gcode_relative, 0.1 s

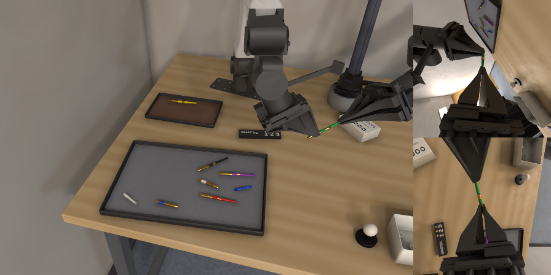R 328 -36 920, 1 53 -85, 84 46 30, 6. L 293 12 942, 74 -57 -36, 6 59 -80, 3. Camera 958 12 1398, -69 -33 -64, -43 90 0

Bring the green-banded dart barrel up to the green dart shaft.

T1 G91 G1 X0.0 Y0.0 Z0.0 A0.2 B0.1 C0.1 S0.9
T2 G91 G1 X-0.1 Y0.1 Z0.6 A6.8 B-7.1 C-5.9 S0.0
